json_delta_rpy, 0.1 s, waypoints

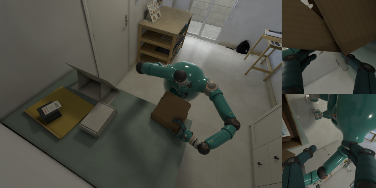R 318 54 1099, -47 32 -82, -86 3 51, 66, tips 0 -42 146, 12 41 147, -12 41 147. L 544 59 945, -34 -92 -19, 53 -2 -85, 66, tips 0 42 145, 12 -41 147, -12 -41 146. Base. Camera 1077 12 1794, -61 -26 -75, -46 88 7

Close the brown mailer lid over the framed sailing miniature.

{"right": {"position": {"x": 3.5, "y": 1.8, "z": 6.0}, "rotation": {"roll": 0.1, "pitch": -0.1, "yaw": -0.9}, "thumb": {"thumb_x": 0.0, "thumb_y": -0.4, "thumb_z": 0.2}, "index": {"index_x": 0.0, "index_y": -0.9, "index_z": -0.1}, "middle": {"middle_x": 0.0, "middle_y": -0.2, "middle_z": 0.3}}, "left": {"position": {"x": 0.1, "y": 0.4, "z": -0.8}, "rotation": {"roll": -0.1, "pitch": -0.1, "yaw": 0.0}, "thumb": {"thumb_x": 0.0, "thumb_y": 0.2, "thumb_z": 0.0}, "index": {"index_x": 0.0, "index_y": 0.0, "index_z": 0.4}, "middle": {"middle_x": 0.0, "middle_y": -0.3, "middle_z": 0.0}}, "base": {"forward": 0.3, "left": 0.5, "turn_left": 0.0}}
